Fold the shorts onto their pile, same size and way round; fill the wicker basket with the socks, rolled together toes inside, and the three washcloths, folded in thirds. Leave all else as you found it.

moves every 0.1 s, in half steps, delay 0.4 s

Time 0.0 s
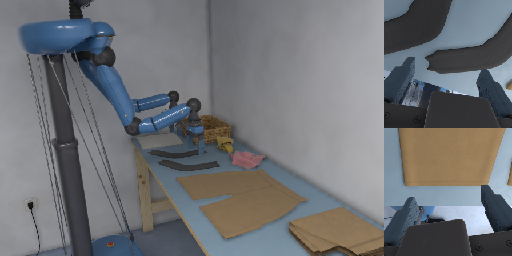C516 R497653656500600500552500414094e420618658 L466659754500600500552500414094e386607752

hold
B500499500
B499497500
B499494501
B499491501
B498487501
B497484502
B497482503
B496479502
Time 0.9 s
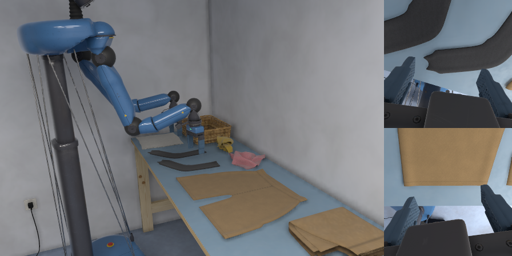C516 R497653655500600500552500414094e421618657 L466659753500600500552500414094e387607751

B496476502
B495474503
B495471504
B495468504
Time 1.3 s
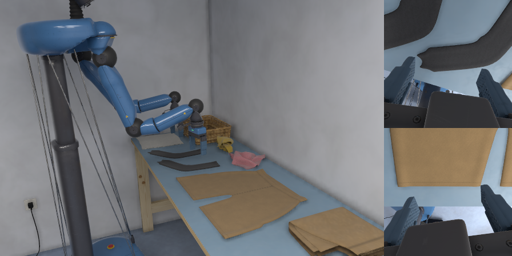C516 R500653650500600500552500415094e423618651 L468659748500600500552500415094e389607745

B495466504
B494464504
B493461504
B493459505
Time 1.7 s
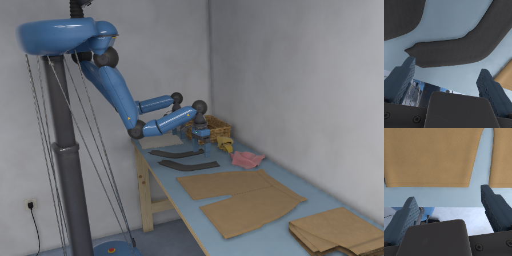C516 R504653641500600500553500415094e428618641 L472659738500600500553500415094e392607735

B493457505
B492456505
B492454505
B492452506
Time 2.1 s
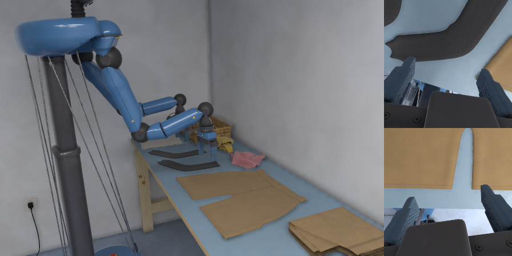C516 R511653628500600500554500416094e435618627 L478659725500600500554500416094e398607720

B492451506
B491450506
B491449505
B491447506
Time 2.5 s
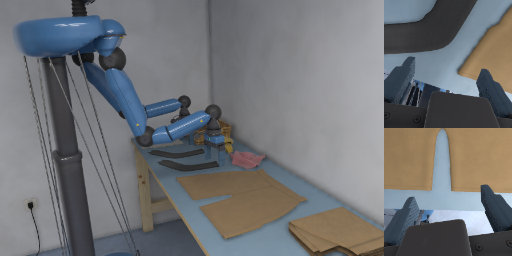C516 R519653612500600500555500417094e443618610 L484659708500600500555500417094e405607703

B491447506
B491446506
R500500500 B491446506
L500500500 B491446506
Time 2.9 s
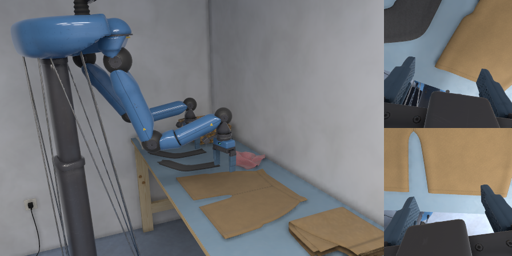C516 R529653594500600500557500418094e453618591 L492659690500600500557500418094e413607683

B491446506
B491446506
B491446507
B491447507
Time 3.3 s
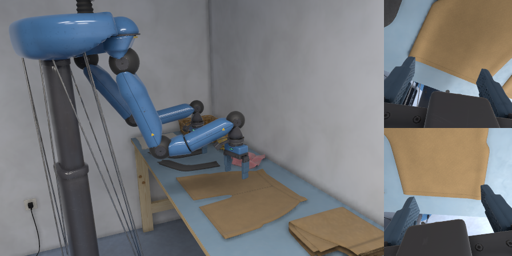C516 R540653575500600500558500419094e464618571 L501659670500600500558500419094e422607662

B491448506
B491449505
B492449506
B492450506
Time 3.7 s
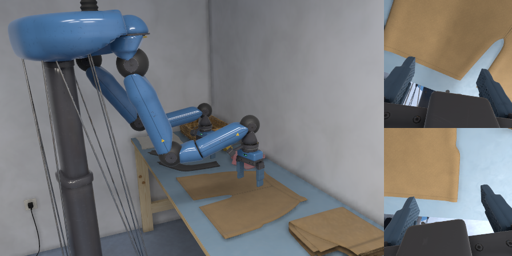C516 R551653556500600500560500420094e475618551 L511659651500600500560500420094e432607641

B492452506
B492454505
B492455505
B492457505
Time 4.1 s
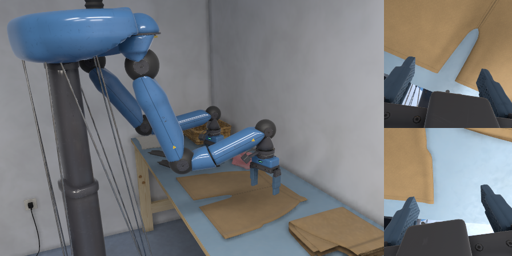C516 R562653539500600500561500421094e486618531 L520659632500600500561500421094e441607621

B493459505
B494461504
B494462504
B494465504
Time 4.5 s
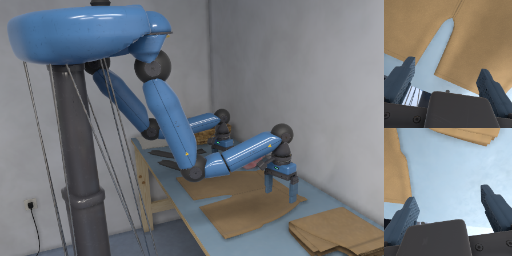C516 R573653523500600500563500422094e497618514 L529659616500600500563500422094e450607603

B494468504
B495470503
B495472503
B496475503
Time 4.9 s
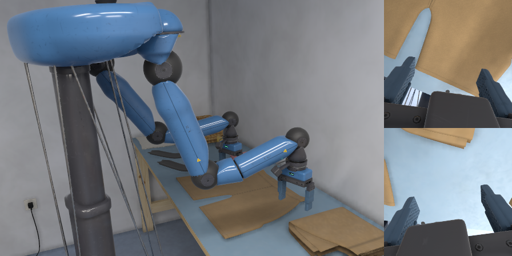C516 R582653509500600500564500423094e506618500 L537659602500600500564500423094e458607588

B496479503
B497482502
B497484502
B498487502
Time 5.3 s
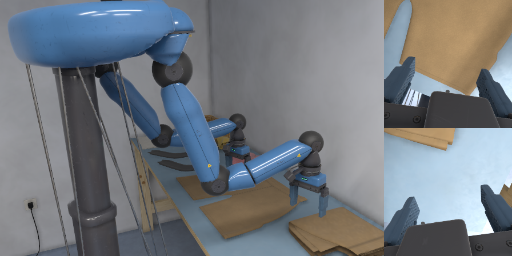C516 R589653499500600500565500424094e513618489 L543659591500600500565500424094e464607576

B498490501
B499493500
B500496500
hold
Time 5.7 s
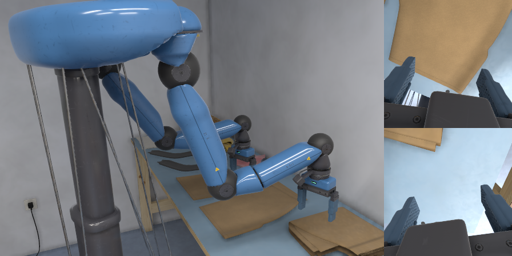C516 R593653493500600500565500424094e517618482 L547659584500600500565500424094e468607569

hold
hold
hold
hold
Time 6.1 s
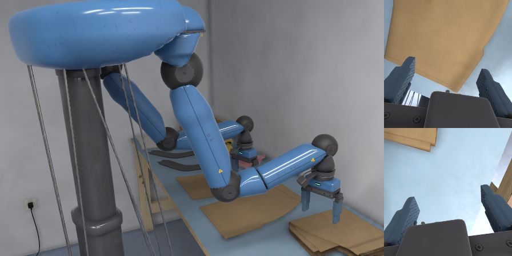C516 R595653490500600500565500424094e519618479 L548659582500600500565500424094e470607566

hold
B501500500
B506498501
B513496501
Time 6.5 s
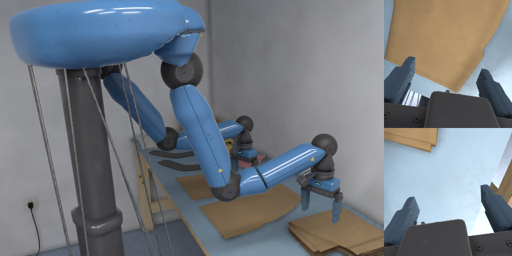C516 R595653491500600500565500424094e519618480 L548659582500600500565500424094e470607567

B520493502
B525492503
B529490503
B530490503
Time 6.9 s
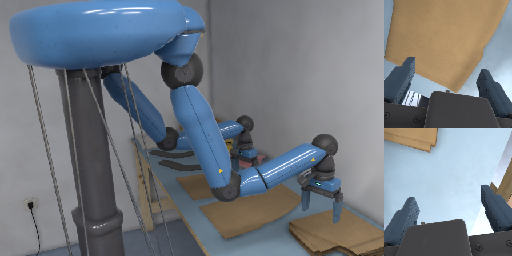C516 R595653491500600500565500424094e520618480 L549659582500600500565500424094e471607567

B529490503
B525492503
B520494502
B513496501
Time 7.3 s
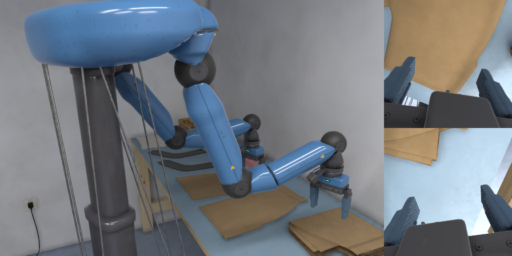C516 R606653496500600500566500425094e530618485 L558659587500600500566500425094e480607571

hold
hold
hold
hold
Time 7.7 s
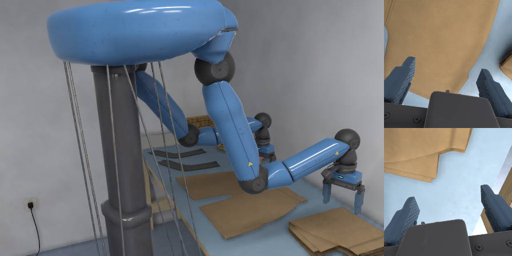C516 R617654503499600500567500425094e542618490 L569660593500600500567500425094e491607576

hold
hold
B500500500
R500506500e500506500 L500506500e500506500
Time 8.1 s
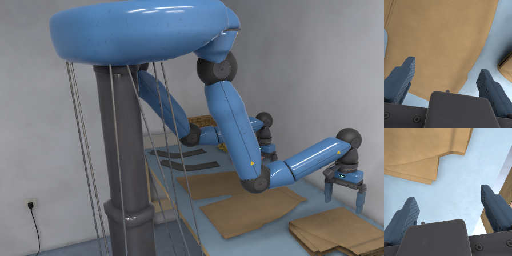C516 R618653503500600500567500425094e543618491 L570659593500600500567500425094e492607577

R498518499e500518500 L498518499e500518500
R497532498e500532500 L497532498e500532500
R498544499e498540499 L498544499e500540500
R500550500e498542499 L502552501e500542500
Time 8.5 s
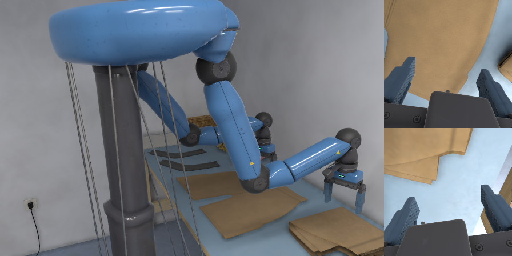C516 R618653503500600500567500425094e543618491 L570659594500600500567500425094e492607577

R502546501e500542500 L502546501e500542500
R502542501e500542500 L500540500e500542500
R500538500e500542500 L498538499e500542500
R498538499e500540500 L498538499e500540500
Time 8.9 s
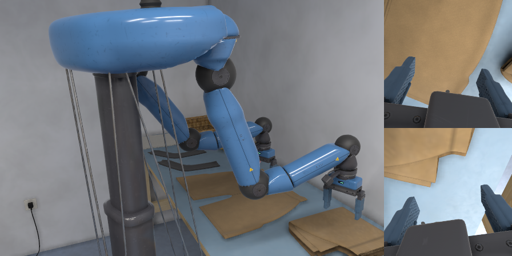C516 R618660503500600500567500425094e542624490 L569666593500600500567500425094e492613577

R498536499e500540500 L500538500e500540500
R500540500e500540500 L500540500e500540500
R500538500e502540501 L500538500e500540500
R500526500e504540500 L500526500e500540500
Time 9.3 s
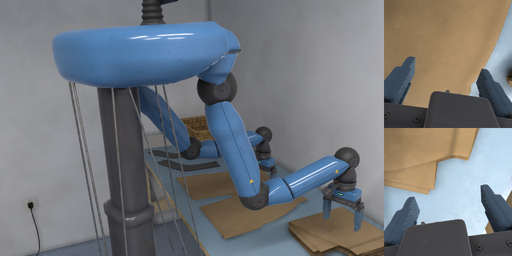C516 R618670503500600500567500425094e542633490 L570676593500600500567500425094e492623577

R500510500 L500510500
hold
hold
hold
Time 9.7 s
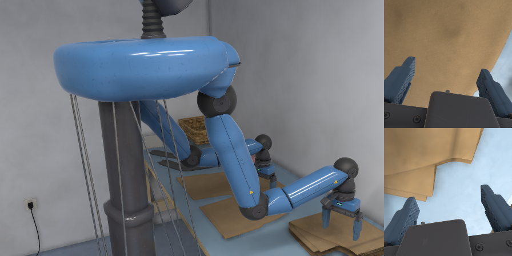C516 R618679503500600500567500425094e542642490 L570685593500600500567500425094e492631577

hold
R501502522501502498497 L488502488500502500497
R501502545502504497494 L475502476499504497494
R500500558504506498500 L467502466499506497500
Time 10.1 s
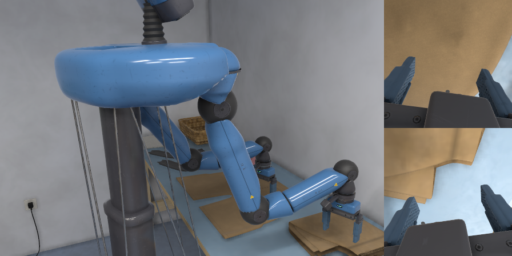C516 R618680503500600500567500425094e543645491 L570686593500600500567500425094e492634577

R501500566505508496493 L462502461499508497495
R501502573503508495500 L455504457499510497500
R502502580503508495495 L453504454498510496495
R504502584506508494500 L452504451498510496500
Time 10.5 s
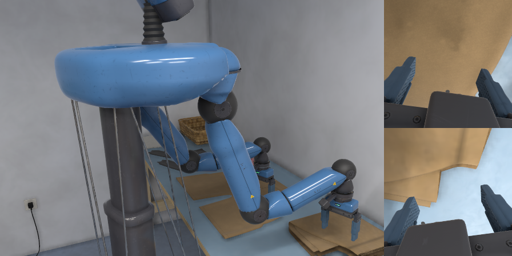C516 R618681507501600501565500424090e542645492 L567686591501600500565499424088e489636575

R504502588506508494495 L451504450498510496495
R503502590506508494500 L449504449498510496500
R503502593506510494495 L450504447498510496495
R503502593504510493500 L453504449499510497500
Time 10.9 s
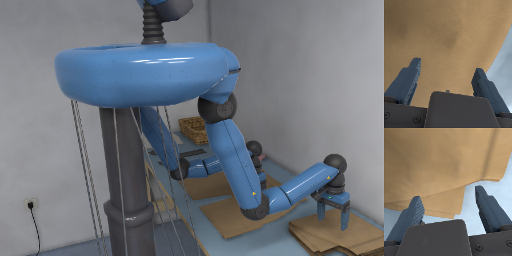C516 R619681523504600503561500421078e544644496 L558687582503600499560497420078e478642571

R503504590504510493496 L455506450498510499496
R501504589507508492500 L458506454498510499500
R502504587506508494496 L463506457498510499496
R501504582504508493500 L471506462498508499500
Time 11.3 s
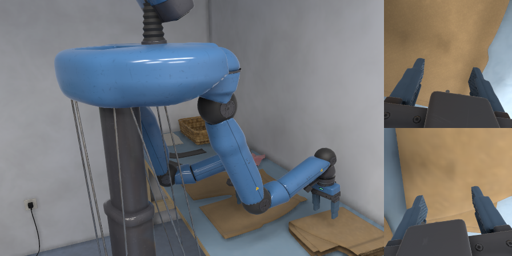C516 R620682543509599506555500417068e546642503 L547688570507600497554494416068e465646568

R501504577504508493497 L476506465498508499497
R499506576503508495500 L483506469498508499500
R500508574503506495496 L487508471500506500496
R497514575504506493500 L489508472502506501500
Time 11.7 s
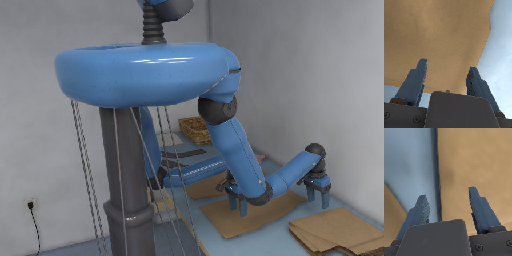C516 R620683563514599508549500413060e549639511 L538689560508600496547493412060e455648566

R497516575504508493497 L490510473502506501497
R497518575503508495500 L491510476502506501500
R497518572503506495500 L493510477502506501500
R496518565503506495500 L493510480500506500500
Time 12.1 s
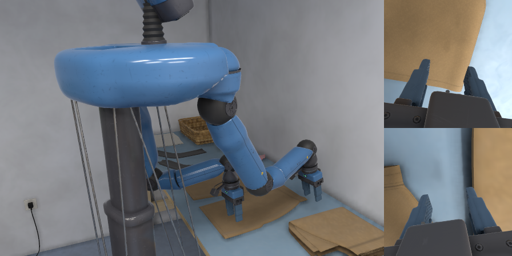C516 R620684580519598509544500410053e551634520 L534690553508600495542492410053e451649565

R498516559503506495496 L494510483500504500496
R499512546503504495500 L496508484502504501500
R498508534502502497500 L495506488
R499504518 L497502494
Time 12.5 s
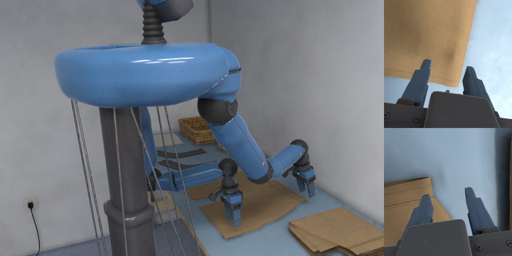C516 R620688596524597510539499408050e553628530 L532693548507600497538494408050e450649565

R500500507
hold
L500500500
R498500499
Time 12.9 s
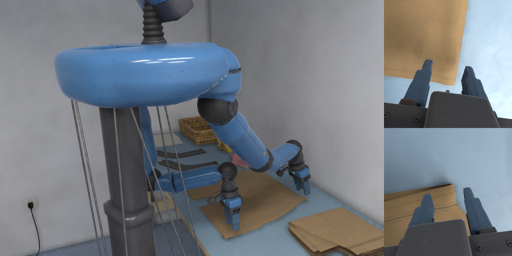C516 R619692607527596510536500407046e555621538 L531694544507600497535495407046e450649565

R498506499500502500500 L498504499
R500512500 L496510500501500503500
R500516500 L493514500502500504500
R501520498 L493516500
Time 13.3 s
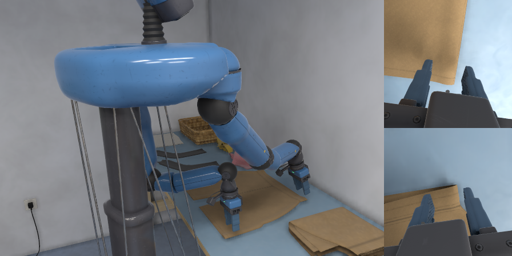C516 R620692607528596510536500407046e556620539 L530695544507600497535495407046e450649565

R501522498 L493518500503500502500
R501520498 L492518502
R498520499 L493516500502500501500
R498520499 L493516500502500504500
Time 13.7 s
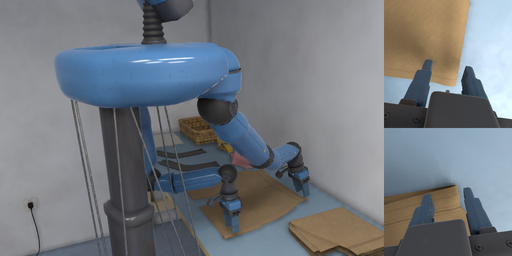C516 R619695607528596510535500406046e556619540 L530697544505600498535496406046e450649565

R500516500 L493512500
R502510501 L496508500
R500506500
hold
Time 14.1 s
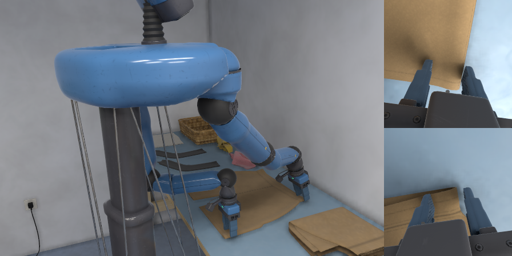C516 R619700607528596510535500406046e557617541 L528701544504600500535499406046e449649565

hold
R500504500 L500504500
R500506500 L500506500
R498506499 L500506500
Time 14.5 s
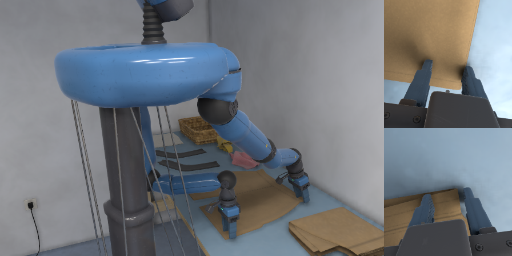C516 R620702607528596510535500406046e559614543 L527702544503600501535500406046e449649565

R499508497 L500508500
R501508498500500500500
hold
hold
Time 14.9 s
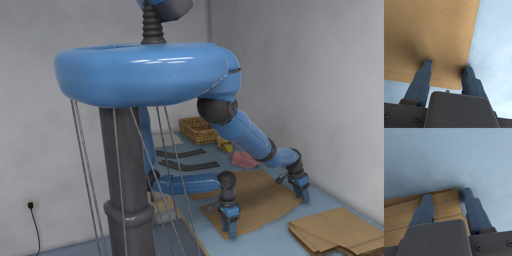C516 R620702607528596510535500406046e559614543 L527703544503600501535500406046e449649565

R498508499500502500497 L499508502500500500495
hold
hold
hold
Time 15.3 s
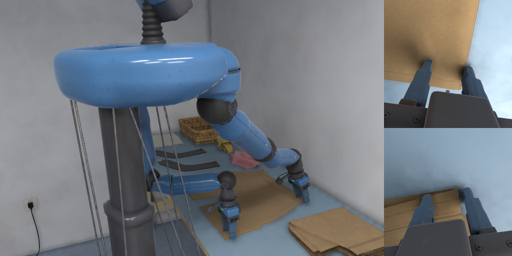C516 R620702607528595511535501406046e559614543 L527703544503600501535500406046e449649565

hold
hold
R501508498497500501495 L499508502497500501495
hold
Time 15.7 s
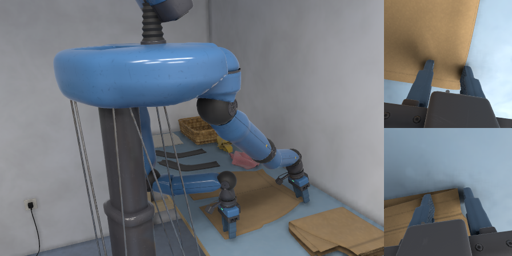C516 R619702607528595512534502406043e559614543 L527703545503600502535501406042e449649565

R499508497
R499508497498500499500
R499508497498500499493 L499508502500500500494
hold
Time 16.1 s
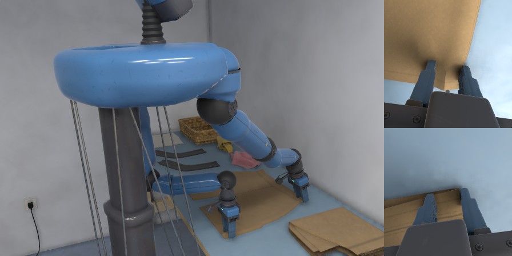C516 R619702608527596511534501406038e559613543 L527703545503600501535500406037e449649565

R499506497498500499493 L499508502498500499494
hold
R501506498497500501494 L499506502499500502493
R500506500
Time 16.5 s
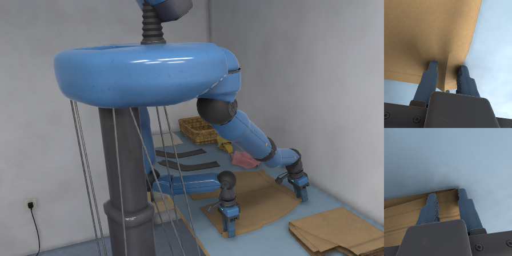C516 R619702608528595511534501406031e559613544 L527703545503600502535501406031e449649565

R500506500498500499494 L499506502498500499494
L498506503
R499506497
R499506497500500500495 L499506502499500502496
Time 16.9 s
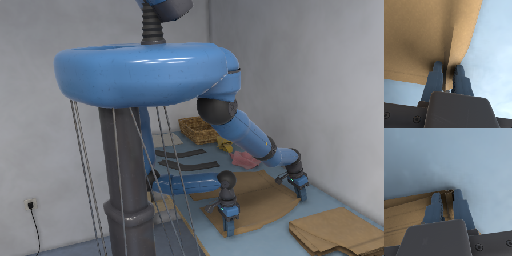C516 R619702608527596511535501406019e559612544 L527703545502600502535501406019e449649565

R498506499 L498506503
hold
hold
R500506500499500502497 L499506502500500500497
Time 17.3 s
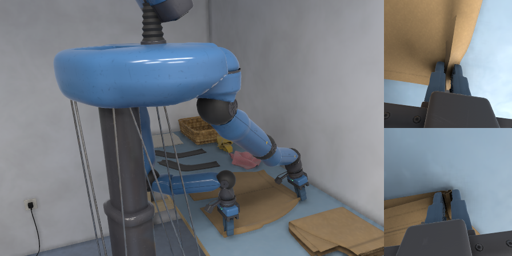C516 R619701609528595511535500406010e559612545 L527703546503600501535500406009e448649565

hold
hold
hold
R498506499500500500497
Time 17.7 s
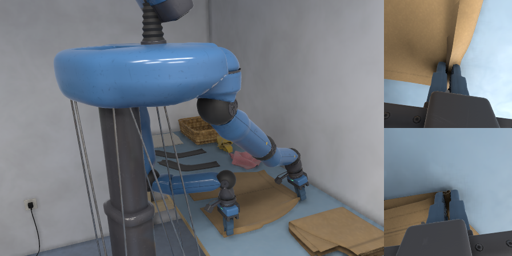C516 R619701609528595511535501406009e559612544 L527703546503600501535500406006e448649565

L498504503
hold
hold
R498506499
hold
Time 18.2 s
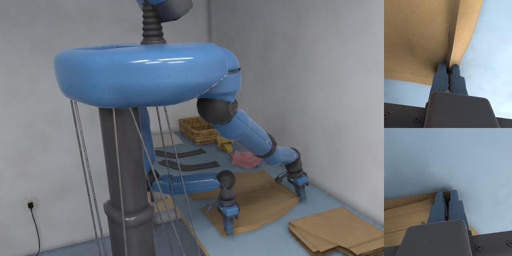C516 R619701609528595511535500406009e560611545 L527703546503600501535500406006e448649565

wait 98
R499502502 L497498505
R498498503503500499500 L498490508501500498500
R497492505 L497482510502500497500
R495486504504500498500 L495478509502500497500
R496482507504500498500 L495474509503500495500
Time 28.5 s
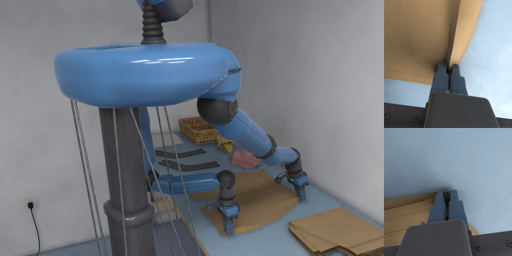C516 R619701609528595511535500406009e559611545 L526702546503600501535500406006e448649565

R496482507504498498500 L496472511503500495500
R497480510505498499500 L495468516501500494500
R495480509507498500500 L491466523502500492500
R495476513508498498500 L487462530504500493500
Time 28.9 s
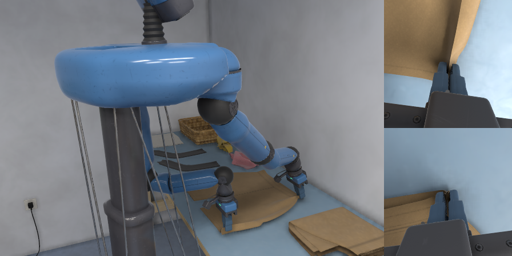C516 R618699610529595513535502406008e557616542 L526699548505600502535500406006e446649566

R494474515509498496500 L486456536505500491500
R493470519511496497500 L483452544504500489500
R492470518512496500500 L483452548504500489500
R491472520512496500500 L481454552503500490500
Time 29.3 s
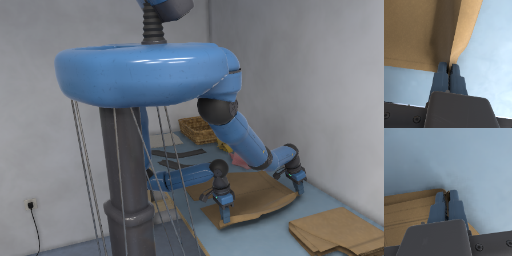C516 R617695612530594517536506407008e554620540 L524691552511599504535500406006e442649567

R492474521511496497500 L480458553505500491500
R491474523511496497500 L480464553505500491500
R491474523510496499500 L480468553504500493500
R490476524507496500500 L480474553504500493500
